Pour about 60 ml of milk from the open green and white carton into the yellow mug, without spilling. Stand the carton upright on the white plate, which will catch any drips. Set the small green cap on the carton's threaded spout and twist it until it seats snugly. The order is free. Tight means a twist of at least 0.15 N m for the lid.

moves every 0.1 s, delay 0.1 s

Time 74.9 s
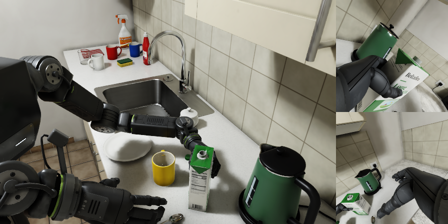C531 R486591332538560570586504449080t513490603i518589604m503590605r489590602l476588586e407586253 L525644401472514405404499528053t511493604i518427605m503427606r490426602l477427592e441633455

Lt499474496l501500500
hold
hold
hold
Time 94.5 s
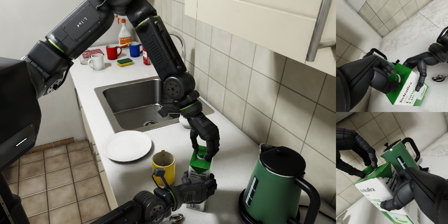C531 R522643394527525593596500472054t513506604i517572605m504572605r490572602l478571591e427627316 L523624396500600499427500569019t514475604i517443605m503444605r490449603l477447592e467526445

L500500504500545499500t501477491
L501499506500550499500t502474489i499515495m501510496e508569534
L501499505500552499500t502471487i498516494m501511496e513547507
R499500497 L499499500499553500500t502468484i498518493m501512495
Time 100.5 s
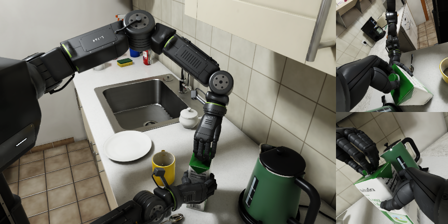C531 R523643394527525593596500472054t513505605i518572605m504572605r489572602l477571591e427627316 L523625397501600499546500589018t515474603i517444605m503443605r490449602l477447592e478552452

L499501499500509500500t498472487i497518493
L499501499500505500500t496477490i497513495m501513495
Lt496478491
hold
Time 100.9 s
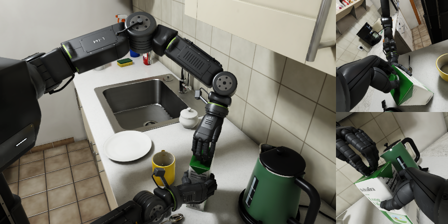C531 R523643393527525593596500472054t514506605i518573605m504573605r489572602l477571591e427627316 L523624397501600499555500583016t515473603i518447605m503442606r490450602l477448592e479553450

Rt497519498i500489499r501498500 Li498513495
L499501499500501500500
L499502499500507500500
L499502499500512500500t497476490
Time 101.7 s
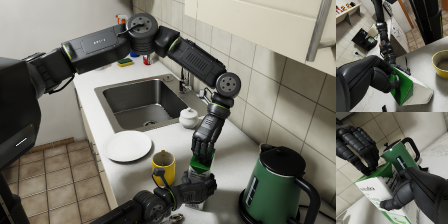C531 R523643394527525593596500472054t515505605i518572605m503572605r490572602l478570591e427627316 L523624397501600499565500576016t515473604i517447605m503443605r489452602l477448592e480553446

hold
L499501499500507500500e504500489
Rt494520498i500490500m500496500 L499501499500513500500
L499501499500512500500t494476489m501513494e506499482
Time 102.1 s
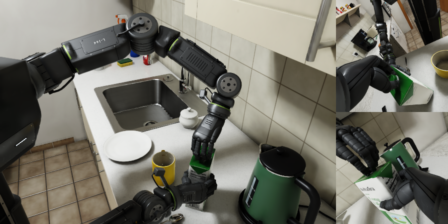C531 R523643394528525593596500472054t514505605i518572605m503572605r490572602l478570591e427627316 L523624397501600499566500575016t515473604i517447605m503443605r489452602l477448592e481553446

hold
L499501499500503500500
hold
Lt493475489i500515494m502514494
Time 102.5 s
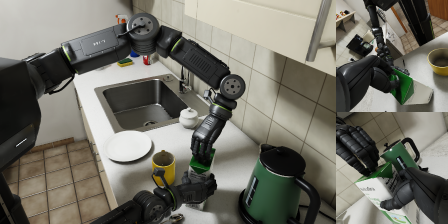C531 R523643394528525593596500471054t514506605i518573605m503573605r490572602l478570591e427627316 L523624397501600499574500568016t515473603i517447605m502443605r489452602l477448592e482552442

Rt494519498i500489500r501498500
Lt495487496i500508498m501507498
Lt501500500i500499500m499500500r501500500
Lt500501500m499499500r500499500l500499500
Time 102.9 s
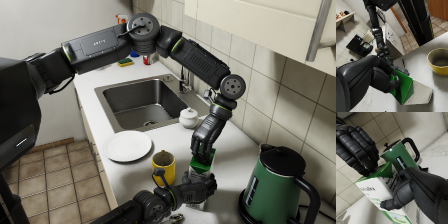C531 R523643394528525593596500471054t514506605i518573605m503573605r490572602l478570591e427627316 L523624397501600500574500567016t515474604i517448605m504442605r489452602l477448592e482552442

Lt500501500i499498500m499499500r500498500l500498500
Lt499501500i499498500m500498500r500497500l500497500
Lt499502500i499497500m500498500r500496500l500496500
Lt497509500i500493500m500494499r500490500l500491500
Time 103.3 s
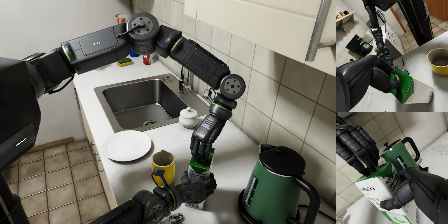C531 R522643394527525593596500472054t513506605i518573605m503573605r490572602l478570591e427627316 L523624397501600499574500567020t516475604i517444605m502440606r489450602l477446592e482552442

Lt496511501i501493500m500496500r500490500l500491500
Lt495512501i501496500m501499500r500491500l500493500
Lt496510501
L499501499500495500500t497507500
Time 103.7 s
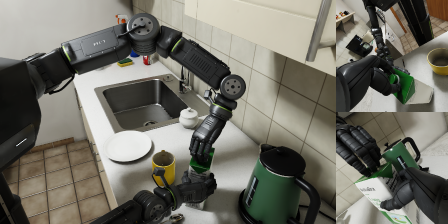C531 R522643394527525593596500472054t513505605i518572606m503573605r491572602l478570591e428627316 L523624397501600499574500567034t514483604i517437605m503436605r489439602l477437592e482552441

L498500499500487500500t499501500e496504515
L498500500500477500500t500498500
L498500500500468500500t502490500i500503500m500502500
L498500499499465500500t503483498i500507499m500504499e486499531
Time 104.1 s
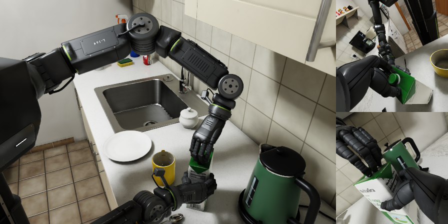C531 R522643394527525593596500472054t511505605i518572606m503572605r491572602l478571591e427627316 L523625397501600500562500578038t511487604i518437605m504437605r489437602l477436592e480552448

L498500498499466500500t503480496i500509498m500505499
L498500498499474500500t501502500i500497500m500498500
Rt498520498i500491500r499498500l499498501 Lt501508502i500495501
Lt502510502i500495501
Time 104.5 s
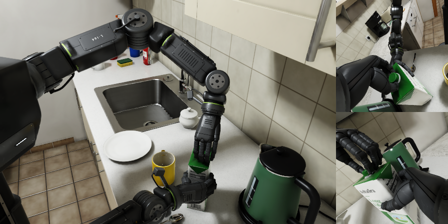C531 R522643394527525593596500472054t511505605i518572606m503572605r491572602l478571591e428627316 L523625397501600500530500595026t511478603i518440605m504439605r489437602l477436592e475551455

Lt502508501i500498500
Rt499520498i500491499l499499500 Lt502506500
L498500500500500500500i500501500
hold
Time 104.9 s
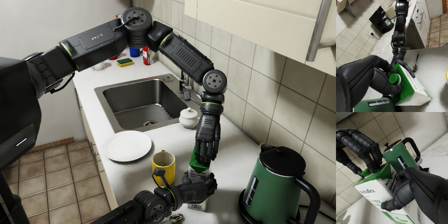C531 R523643394527525593596500472054t511505605i518572606m504572605r490573602l477572592e428627316 L523625397501600499527500596036t513486605i518437605m504437605r489437602l477436592e475551456

hold
Rt500519498l500497501 Lt500498500i500503500m500502500r500502500l500501500
Lt499491500i500508500m500508500r500508500l500507500
Lt499487500i500508500m500511500r500510500l500510500
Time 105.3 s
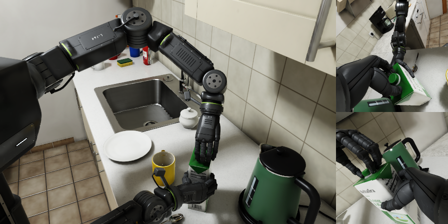C531 R523643394527525593596500472054t511505605i518572605m504573605r490573602l477572592e427627316 L523625397501600500527500596036t513487604i518439605m504438605r489438602l477436592e475551456

Rt500519498i499490500l500499500 L498500499m500505500r500504500
Lt500498499i500502499m500499499r500504500
Lt501486495i499509497m500502498
Lt503473489i499516494m500507497
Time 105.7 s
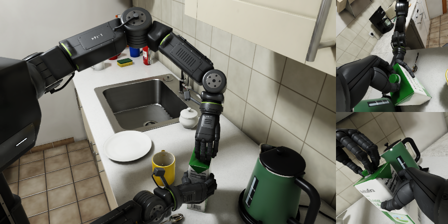C531 R522643394527525593596500472054t512505605i518572606m504573605r490573602l477572591e427627316 L523625397501600500527500596023t513479604i518444605m503443605r489446602l477445592e475551456

Lt503476491i499514495m500506498
L499500499500501500500t502478492i500516495m500509498r500503500l499503500
L499500499500507500500t502476491i499518494m501510497
L499501499500512500500t503473488i499520493m501512496
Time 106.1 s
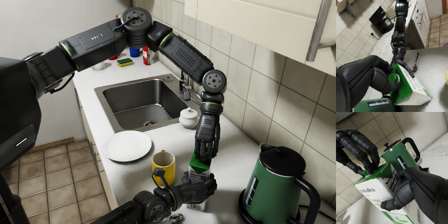C531 R522643394527525593596500472054t512506605i518572606m503573605r490573602l477572591e427627316 L523625397501600499528500596019t513476603i518445605m503444605r489449602l477447592e475551455

L499501499500512500500t503469485i499520492
hold
Lt501469486
Lt500470486i497520492m501512495
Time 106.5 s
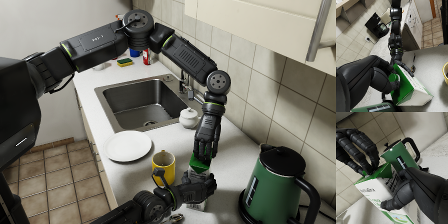C531 R522643394527525593596500472054t513505605i518572606m503573605r490573602l477572592e427627316 L523625397500600499539501592017t515475603i520446605m503444605r489450602l476449592e477552454

L498501500
Lt500472487i497519492
L498501499500504500500t500473489i499519493m501511496
L499501499500510500500
